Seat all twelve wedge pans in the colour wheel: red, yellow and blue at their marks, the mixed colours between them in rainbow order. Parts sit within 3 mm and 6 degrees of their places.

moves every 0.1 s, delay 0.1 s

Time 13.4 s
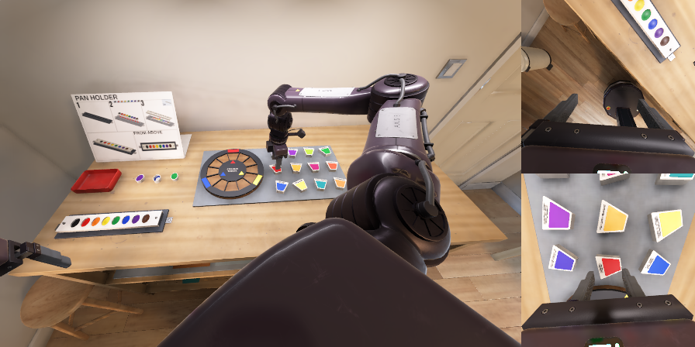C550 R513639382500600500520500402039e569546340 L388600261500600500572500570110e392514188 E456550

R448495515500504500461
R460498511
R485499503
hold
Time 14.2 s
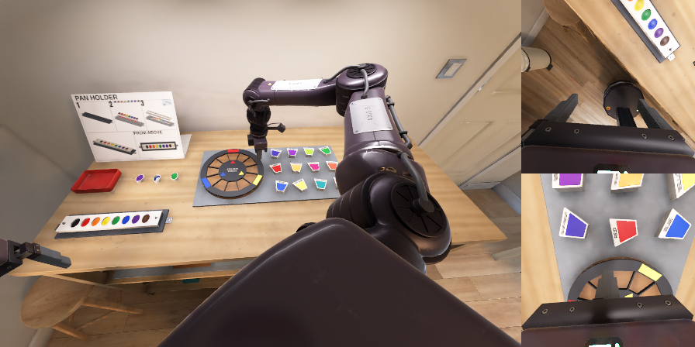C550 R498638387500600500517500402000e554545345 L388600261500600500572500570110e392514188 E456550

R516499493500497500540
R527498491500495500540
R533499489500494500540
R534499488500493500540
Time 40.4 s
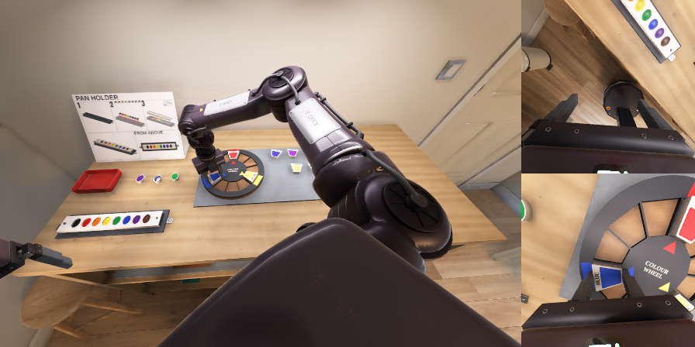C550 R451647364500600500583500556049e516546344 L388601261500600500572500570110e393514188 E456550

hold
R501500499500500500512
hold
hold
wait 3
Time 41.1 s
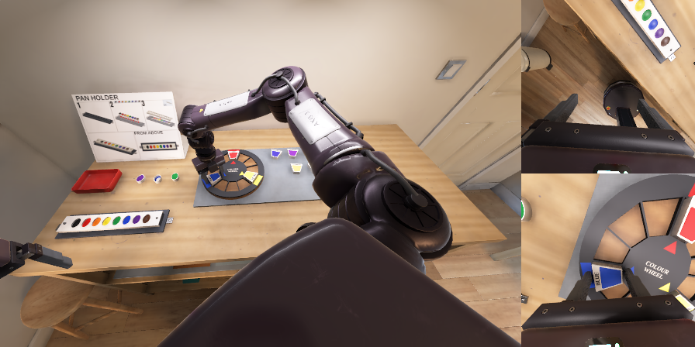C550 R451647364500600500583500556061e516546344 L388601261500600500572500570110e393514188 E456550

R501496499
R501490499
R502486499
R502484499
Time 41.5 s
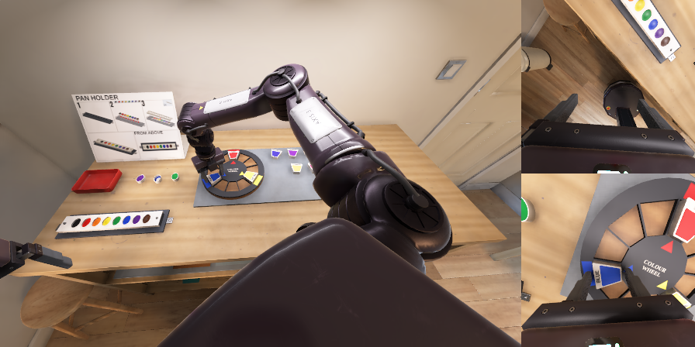C550 R451645364500600500583500556061e516545344 L388601261500600500572500570110e393514188 E456550

R507485500500499500500
R516489502500497500500
R527494504500495500500
R538498505500493500500
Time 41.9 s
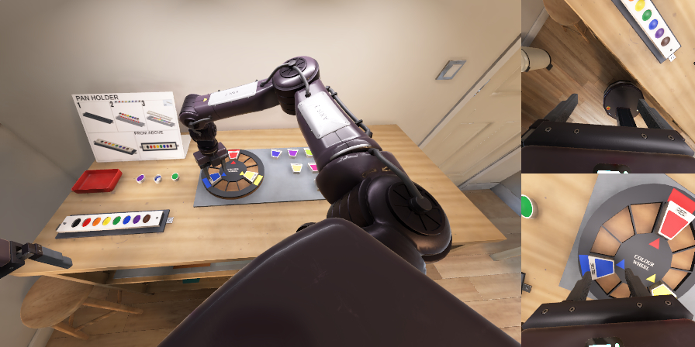C550 R458639365500600500580500559061e524541345 L388601261500600500572500570110e393514188 E456550

R548500507500491500500
R555499509500490500500
R559499509500489500500e549495498
R560500508500489500500
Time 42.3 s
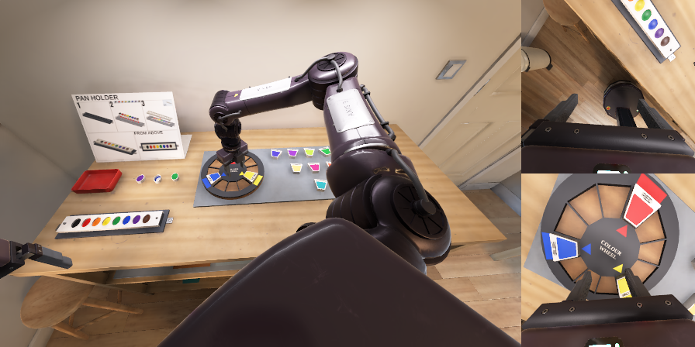C550 R481639369500600500570500571061e545540346 L388601261500600500572500570110e392514188 E456550

R560500508500489500500
R560499508500489499500
R559499508500489499500
R559500508500488500500
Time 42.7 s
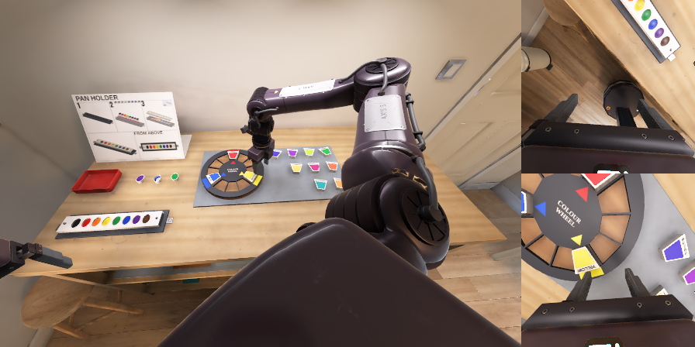C550 R504639373500600500559500581061e562541342 L388601261500600500572500570110e392514188 E456550

R559500509500488500500
R559499509500489499500
R559499508500489499500
R559499508500488500500
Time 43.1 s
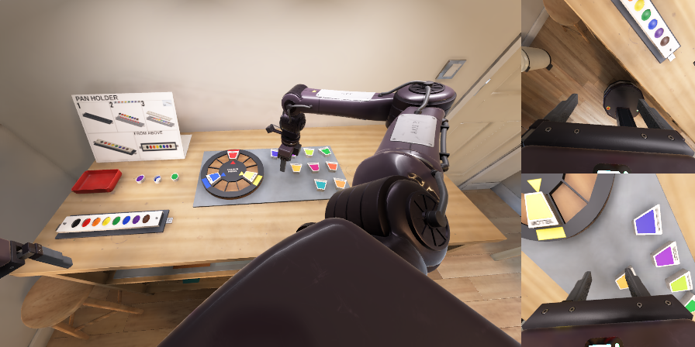C550 R530639377500600500544500590061e582549332 L388601261500600500572500570110e392514188 E456550

R559499508500488500500e523513478 Le500499503
R559499508500489499500e518505483
R558499508500489499500e514500485
R556499508501489500500e512496488
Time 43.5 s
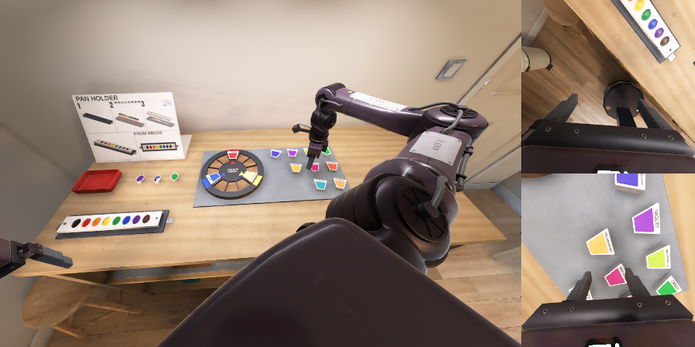C550 R556640382499600500527501596061e593555322 L387602261500600500572500570110e392514188 E456550

R552499507501490499500e508494491
R544499506500491499500e504492496
R532500505500493500500e500492499
R520503502500496500500e500495502
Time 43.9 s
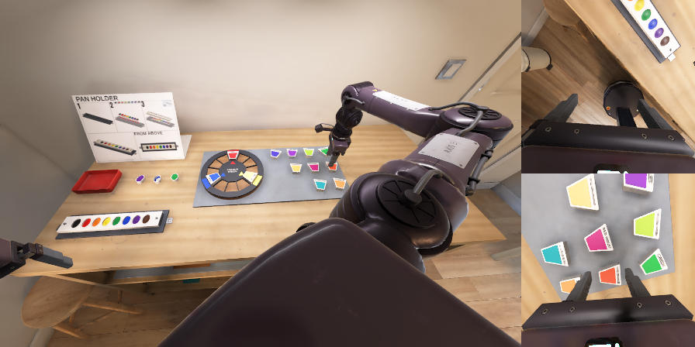C550 R578640385500600500513500599061e597553317 L387602261500600500572500570110e391514189 E456550

R511506501501498499500e499496502
R504509500
R500509498500500500500
R500507498
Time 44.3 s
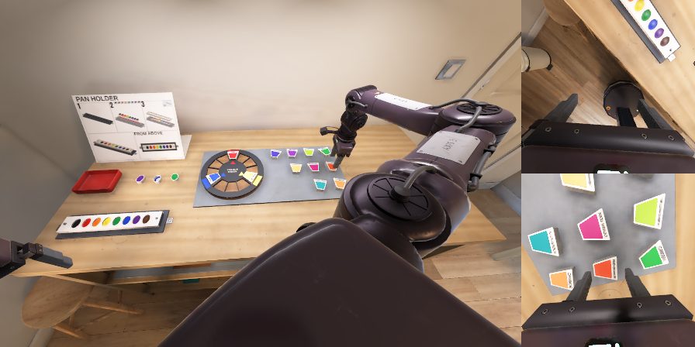C550 R582644386500600500510500600061e597551317 L387602261500600500572500570110e392514188 E456550

R500504499
hold
hold
hold
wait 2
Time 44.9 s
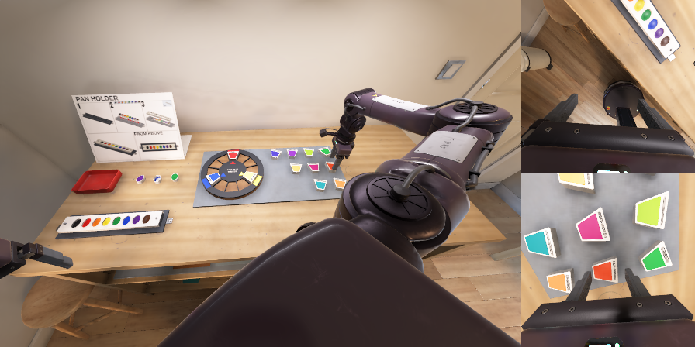C550 R582645386500600500510500600061e597551318 L387602261500600500572500570110e392514188 E456550

hold
R499498498
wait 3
R500501497500501500500
R500503495500502500500
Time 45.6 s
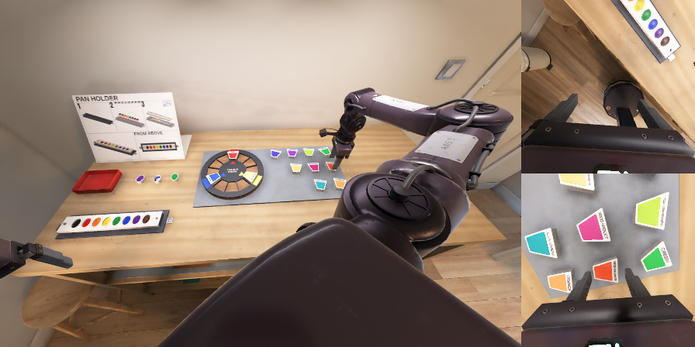C550 R582645386500600500510500599061e597551318 L387602261500600500572500570110e392514188 E456550

R500506494
R500508495500501500500
R500510497
R501511498
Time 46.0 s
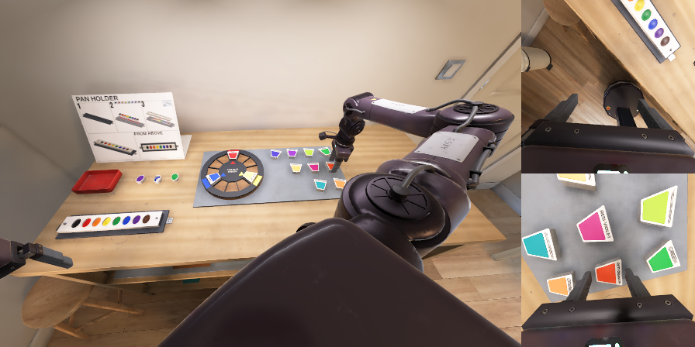C550 R582648384500600500512500599061e597551317 L387602261500600500572500570110e392514189 E456550

R500507499
hold
hold
R500498499501500500475
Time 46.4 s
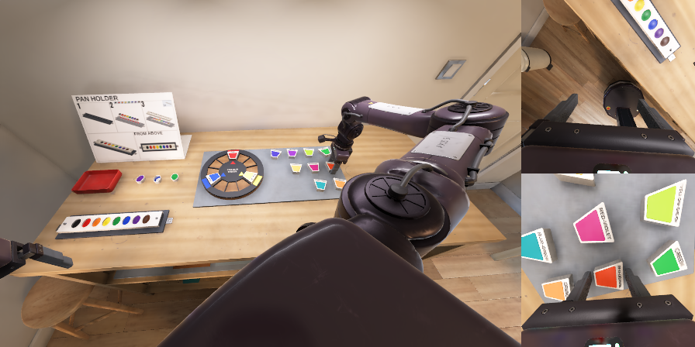C550 R582651384500600500512500599061e596551318 L387602261500600500572500570110e392514188 E456550

R500499499
hold
hold
hold
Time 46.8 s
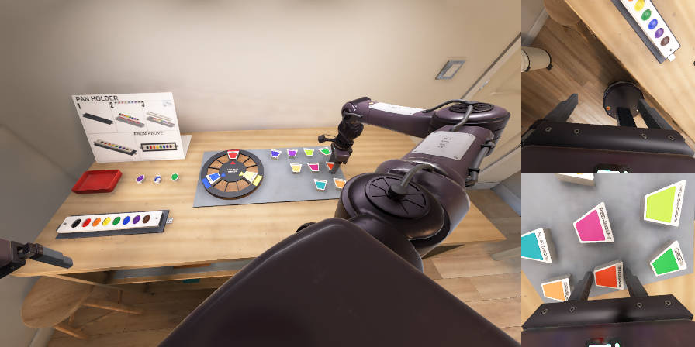C550 R582651384500600500512500599049e596551318 L387602261500600500572500570110e392514188 E456550

hold
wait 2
R500492499
R500485499
R499481498
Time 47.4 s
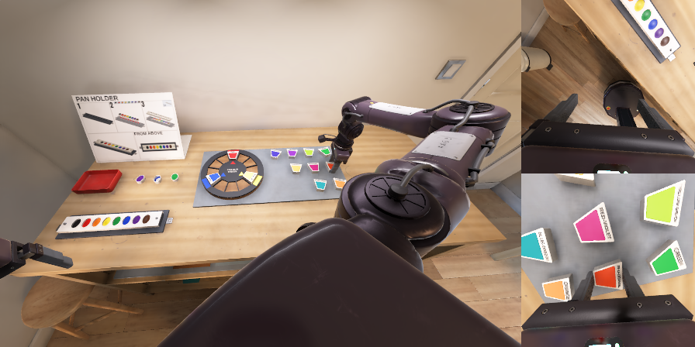C550 R582649384500600500512500599049e597551317 L387602261500600500572500570110e392514188 E456550

R497479498
R489480500500501500500
R479484501500502500500
R466490503499503500500
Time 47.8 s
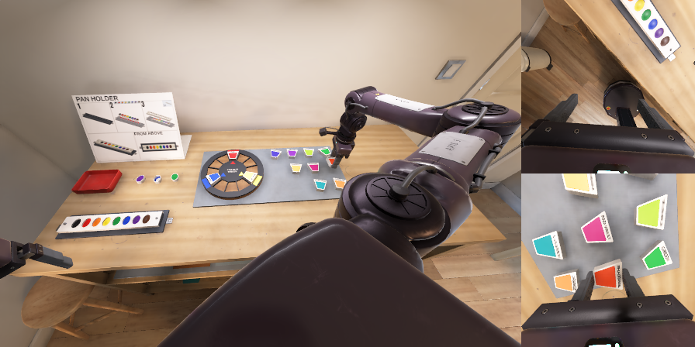C550 R580642385500600501513499599049e598551316 L387602261500600500572500570110e391514189 E456550

R455496504499504500500
R444498506500505500500
R439498505500506500500
R437498505501506500500
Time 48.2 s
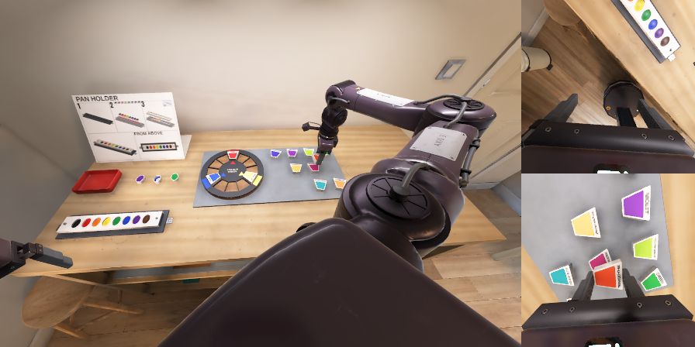C550 R560640387500600500519500598049e592552323 L387602261500600500572500570110e392514188 E456550

R437499506501505500500
R436499506500505500500
R437499506500506500500
R436499505500506500500e453500525
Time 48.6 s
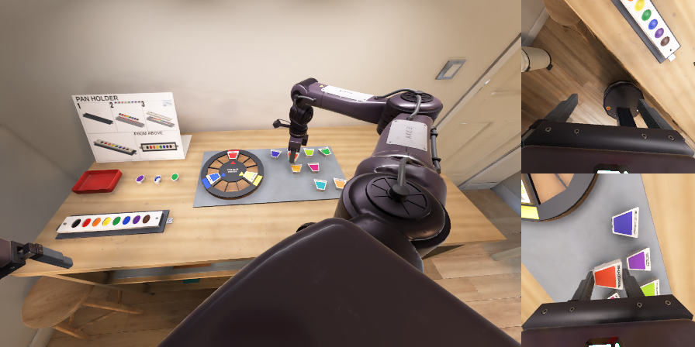C550 R528640390500600500529500596049e573555338 L387602261500600500572500570110e392514188 E456550

R436499505500506501500e449492523
R437497506501506501500e444487519 Le500500502
R439498505501505500500e439485515 Le500500503
R444497505501505500500e439486508
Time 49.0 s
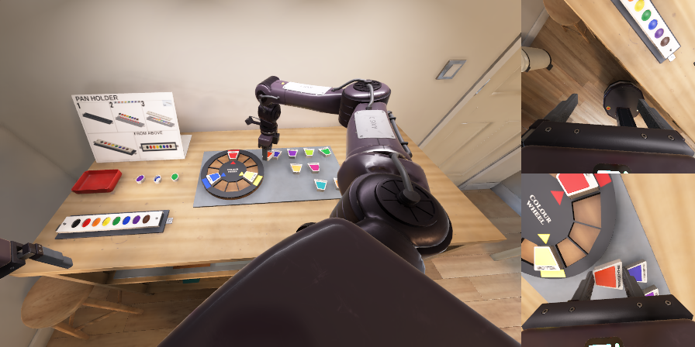C550 R500640393500600499538501593049e549550346 L388602261500600500572500570110e392513188 E456550

R451497505501504500500e446494504
R463500503501503500500e457502501
R475503501501502500500
R487502500500502501500
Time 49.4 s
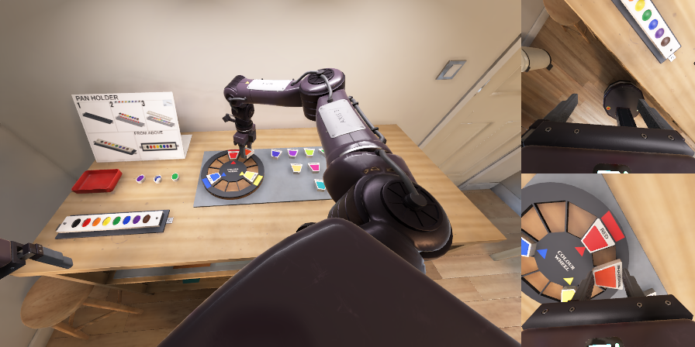C550 R481640395500600500543500590049e532549347 L388602261500600500572500570110e393513188 E456550

R496502499
hold
hold
hold
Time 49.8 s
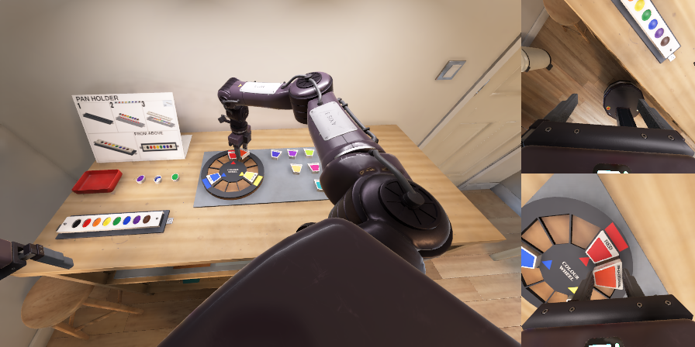C550 R478641396500600500544500590049e530550347 L388602261500600500572500570110e392514188 E456550

hold
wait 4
R501502499
R502505499
R501507498
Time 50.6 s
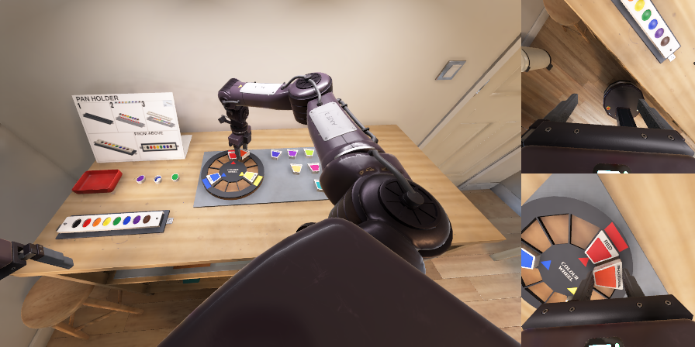C550 R478643396500600500544500590049e530550347 L388602261500600500572500570110e392514188 E456550

R501508498
R501507498
R500506498
R500505498
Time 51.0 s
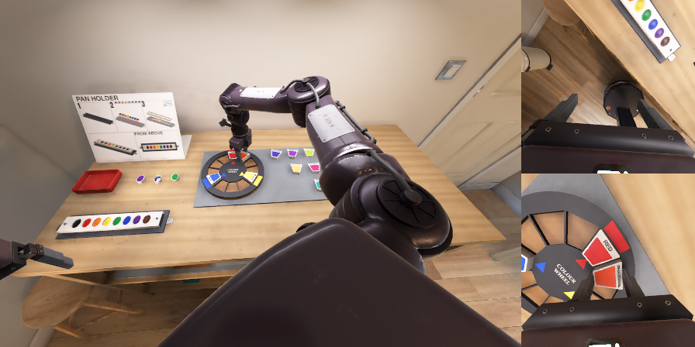C550 R478647396500600500544500590049e529552346 L388602261500600500572500570110e392514188 E456550

R501504499
R501502499
hold
R501500498500499500500
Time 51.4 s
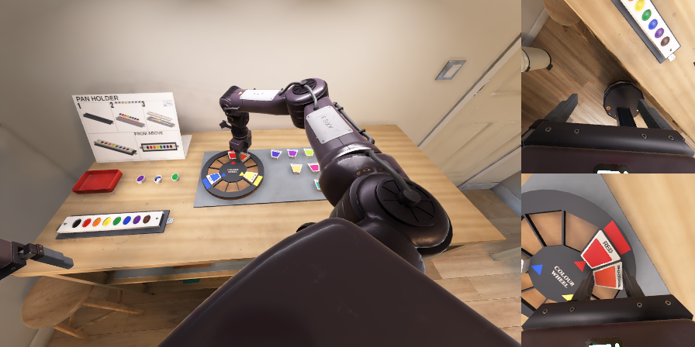C550 R478648396500600500544500590049e529553347 L388602261500600500572500570110e392514188 E456550

hold
R501500498500500500500
hold
R501500498500500500512
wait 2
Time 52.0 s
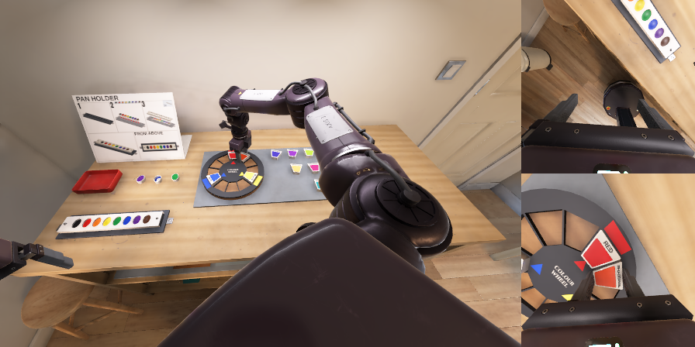C550 R478648396500600500543500590049e529553347 L388602261500600500572500570110e392514188 E456550

hold
hold
R501494499
R501488499
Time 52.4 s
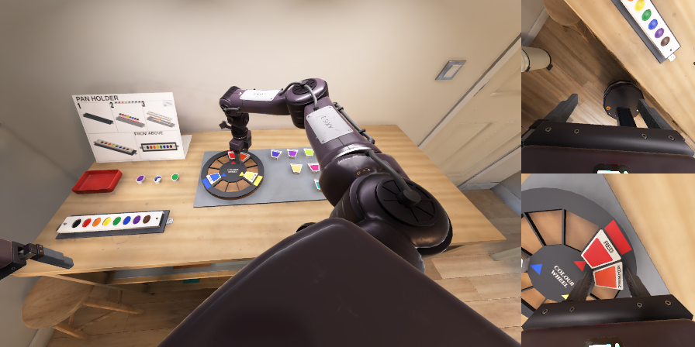C550 R478648396500600500543500590061e529553346 L388602261500600500572500570110e392514188 E456550

R501483498
R503483497
R511487494
R521491492500499500500
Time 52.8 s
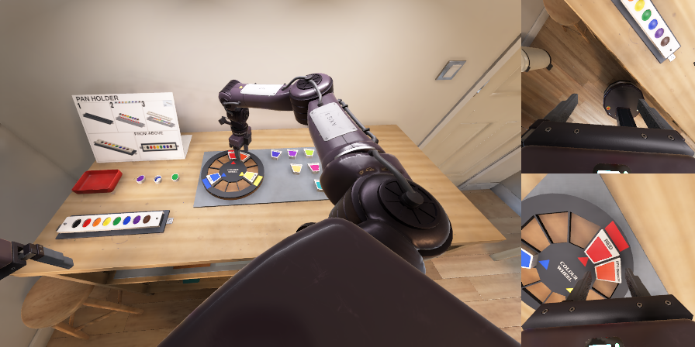C550 R479641395500600500543500590061e534549347 L388602261500600500572500570110e392514188 E456550

R533495488500498500500
R543498484500498500500
R552500481499497500500
R557499479499497500500
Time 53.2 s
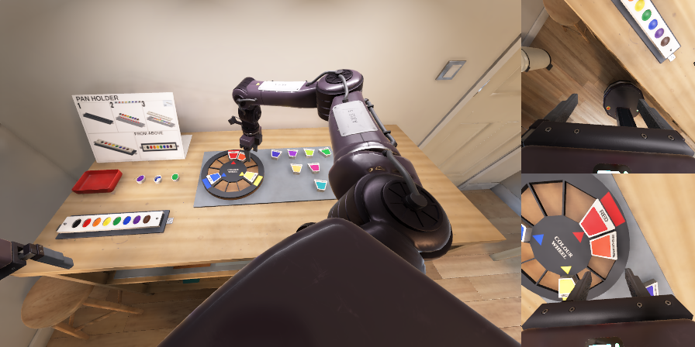C550 R493640391500600501541499591061e548548346 L388602261500600500572500570110e392514188 E456550

R559499477500497500500
R559499477500497500500
R559500478500497500500
R559500478499496500500
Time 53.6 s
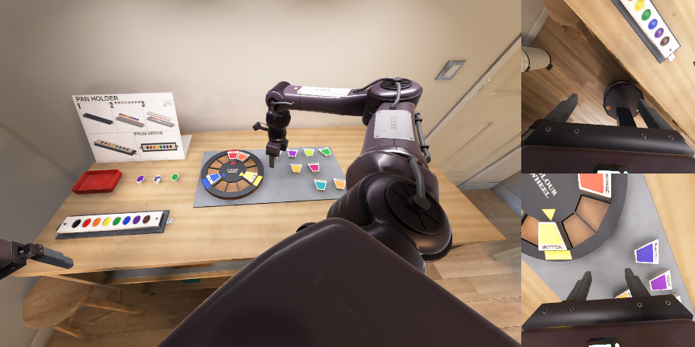C550 R521640381500600501536500593061e580551334 L388602261500600500572500570110e392514188 E456550

R559499478499496500500
R559499478500497499500e537514461
R559500477500497499500e534512460
R558500477500497500500e530499459
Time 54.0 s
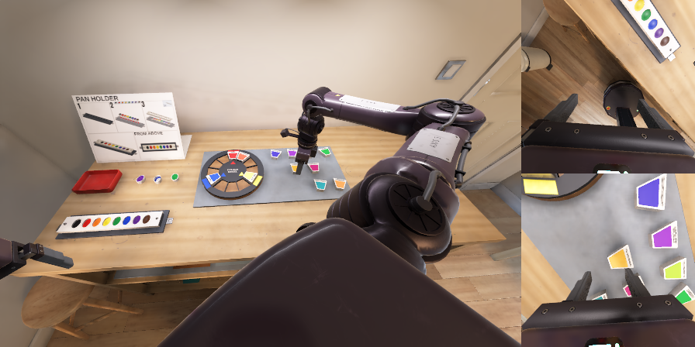C550 R548640371500600500531500595061e598556316 L388602261500600500572500570110e392514188 E456550

R559500478500497500500e524484461 Le500499503
R555499479500497500500e518476466 Le500499502
R548499482500497500500e510475474
R538499486e505477482
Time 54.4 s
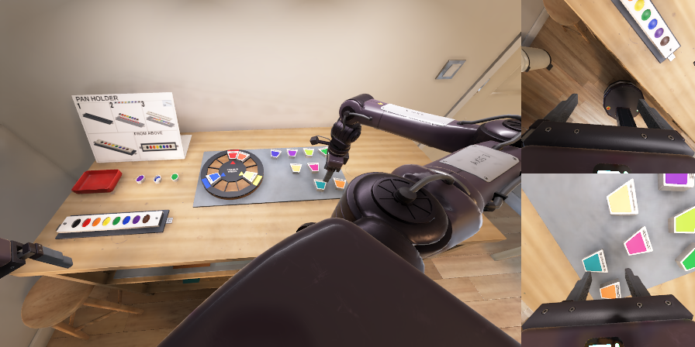C550 R573640363500600500526500596061e607547299 L387602261500600500572500570110e392513189 E456550

R526502490500499499500e503482488
R516505494e501491495
R508508496
R503509498500500500500
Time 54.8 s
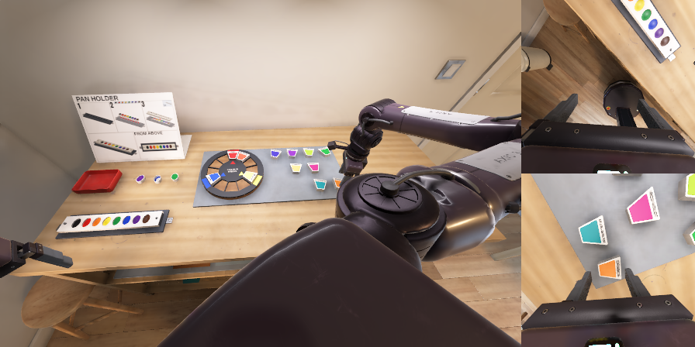C550 R583641359500600500525500597061e607542296 L387602261500600500572500570110e392513189 E456550

R500508499
R500506498
hold
hold
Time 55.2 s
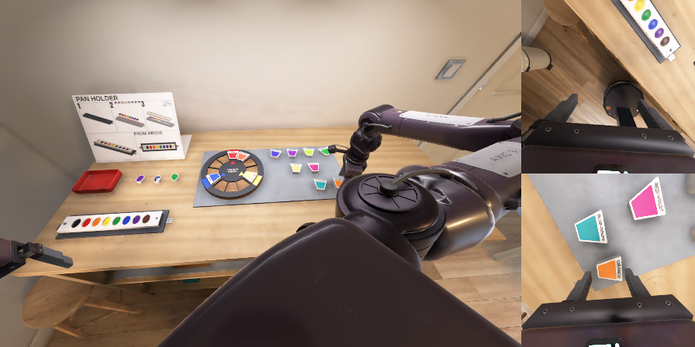C550 R584645359500600500525500597061e607542297 L387602261500600500572500570110e392513189 E456550

hold
hold
hold
R499499499
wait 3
R500505500
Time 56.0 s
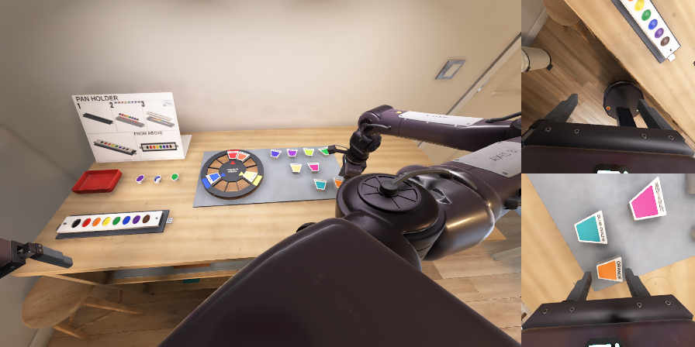C550 R584645359500600500525500597061e607542297 L387602261500600500572500570110e392513189 E456550

R500510500500499500500
R500513500
R500513500
R500507499
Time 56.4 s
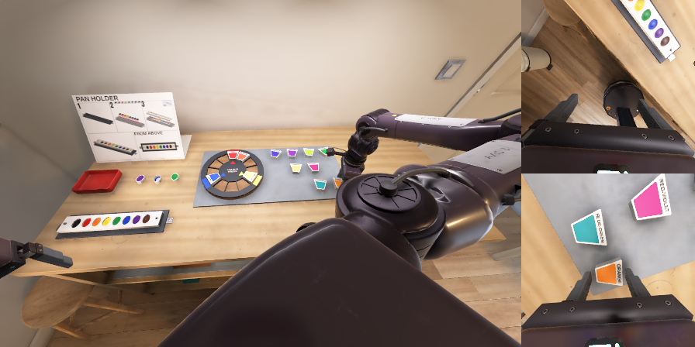C550 R583649360500600500524500597061e606543299 L387602261500600500572500570110e392513189 E456550

R500501499
hold
R500499498500500500475
hold
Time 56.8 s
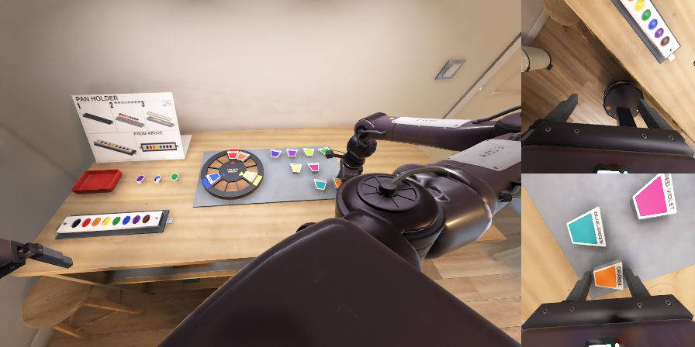C550 R584651360500600500524500597061e606543300 L387602261500600500572500570110e392513189 E456550

R500500499
hold
R500499499
hold
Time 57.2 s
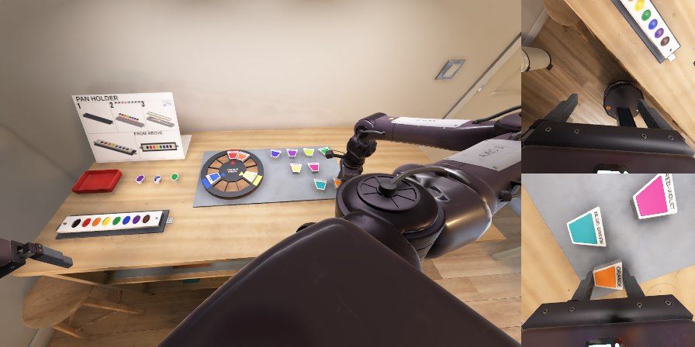C550 R584651360500600500524500597049e606543300 L387602261500600500572500570110e392513189 E456550

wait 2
R500492499
R500485499
R499481498
R497479499500501500500e502501495
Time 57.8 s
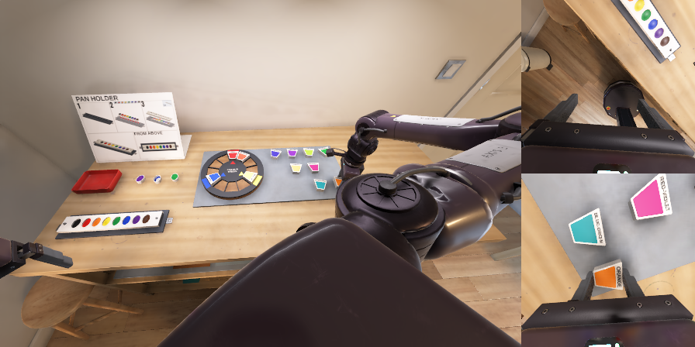C550 R584648360500600500524500597049e606543299 L387602261500600500572500570110e392513189 E456550

R490480502500503500500
R480484505500504500500
R468491509500506500500e492499520
R458496512500509500500
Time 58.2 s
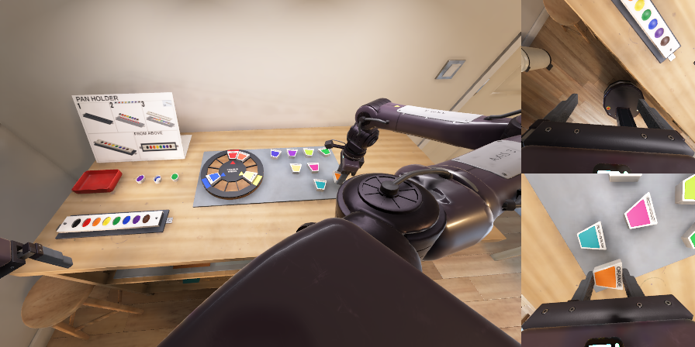C550 R577640362500600500529500596049e605543302 L387602261500600500572500570110e391513189 E456550

R449499514500511500500
R442498516501512500500
R441498516500513500500
R441499516500513500500
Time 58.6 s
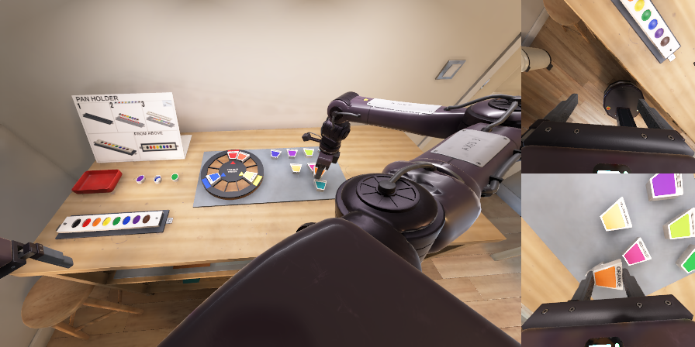C550 R557640368500600500543500590049e600546313 L387602261500600500572500570110e392513189 E456550

R441499516501513500500
R440499516501513500500
R441498517500513500500
R441498517500513500500e451512533
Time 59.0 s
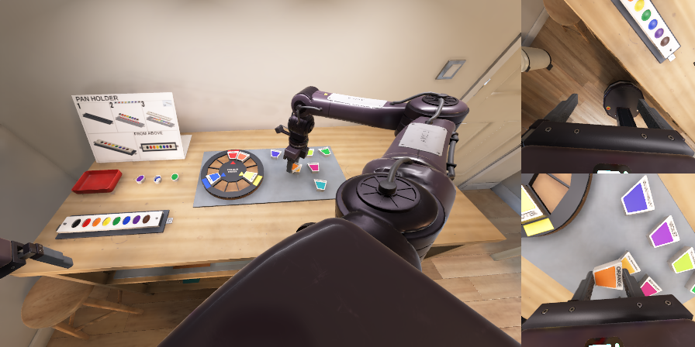C550 R530640375500600500560500580049e585554330 L387602261500600500572500570110e392513188 E456550

R441499516501512500500e448505529
R441498516501512500500e446497524
R447498514501512500500e446491520
R454498512501510500500e449488515
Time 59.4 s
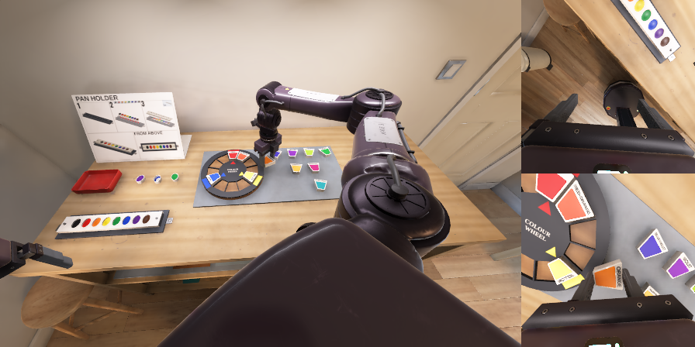C550 R501640384500600500576500565049e557554344 L388602261500600500572500570110e392513188 E456550

R466500509501507501500e460490508 Le500499503
R477501506501505501500e471494505
R489502503e480497502 Le499502504
R496502500500501500500e488497501
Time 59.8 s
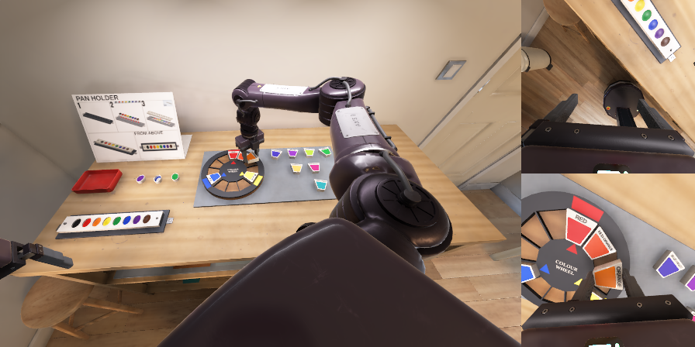C550 R488641388500600500582500557049e546552347 L388602261500600500572500570110e393513188 E456550

R499501499
hold
hold
hold
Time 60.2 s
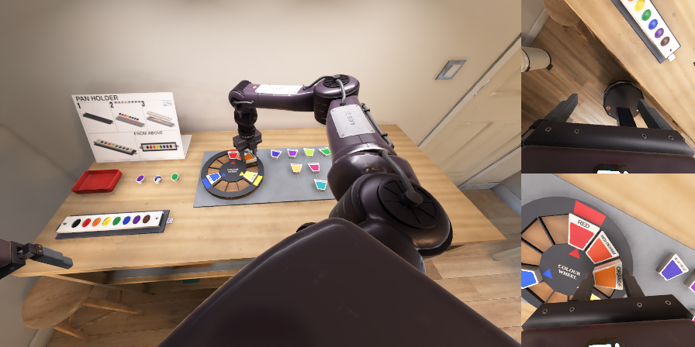C550 R486641388500600500583500556049e544551347 L388602261500600500572500570110e392514188 E456550

R501501498
R501504498
R501507499e494499501
R501508499e493497501
R500506498
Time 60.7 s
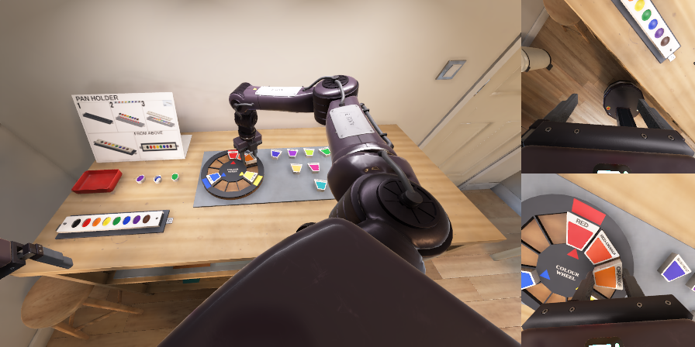C550 R487643388500600500583500556049e543551347 L388602261500600500572500570110e392514188 E456550

R500506498
R501506499
R501504499
R501502499
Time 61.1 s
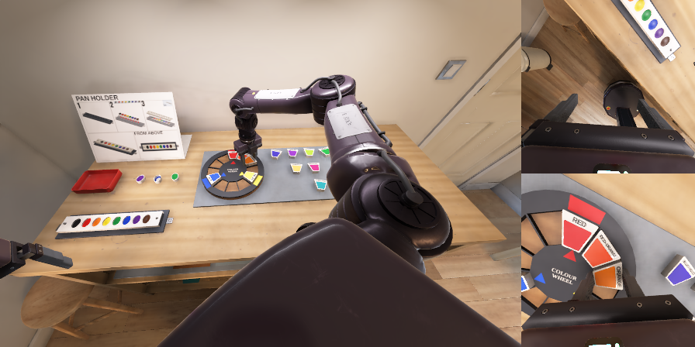C550 R487647388500600500583500556049e543551347 L388602261500600500572500570110e392514188 E456550

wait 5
R501500498
hold
hold
R501500499500500500512
hold
hold
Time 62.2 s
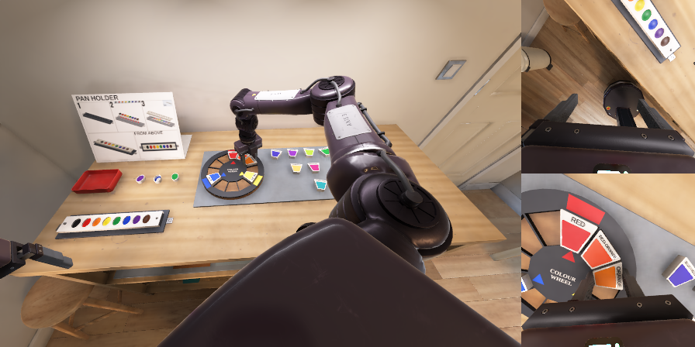C550 R487648389500600500583500556049e543552347 L388602261500600500572500570110e392514188 E456550

hold
hold
hold
R500496498
R501491498
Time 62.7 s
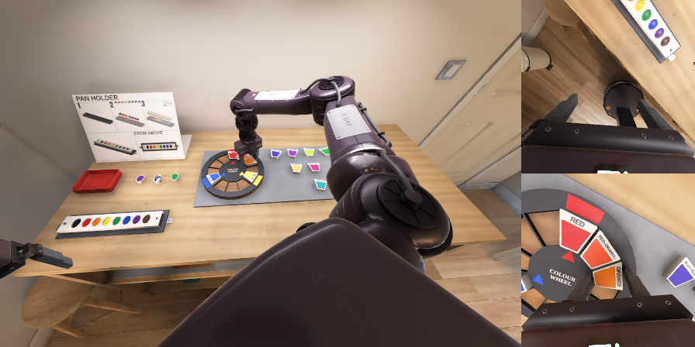C550 R487648388500600500583500556061e543551347 L388602261500600500572500570110e392514188 E456550

R501486499
R502483499500499500500
R509484497500496500500
R522489496500490500500
